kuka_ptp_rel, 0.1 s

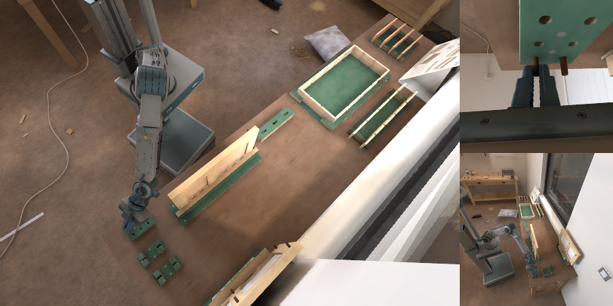R joints 35 50 -21 94 -68 17 -69, 415 -580 42, -2 -71 -71, 100 -4 0, 7. Torso joints 471. Base. Camera 755 -457 1041, -19 34 -92, 81 59 5

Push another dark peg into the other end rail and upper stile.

PTP_REL {A1 0.62, A2 -1.08, A3 0.92, A4 0.12, A5 0.61, A6 0.80, A7 -1.50}
GRIP(0.4)
